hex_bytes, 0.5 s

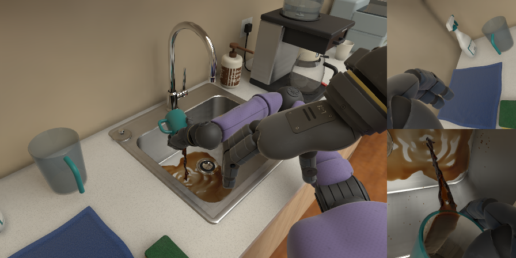R -23 564 698, -19 10 98, -59 79 -19, 71, tips 16 1 105, 26 87 106, 7 87 106. L 103 252 227, 0 100 0, 100 0 0, 83, tips 17 11 104, 26 -92 107, 7 -92 107. Camera 789, 2 63 78, 100 -3 0

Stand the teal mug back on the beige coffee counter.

7A17FE827B2588881B524800800800800800800800800800800800800800800800000800800800800800800800800800
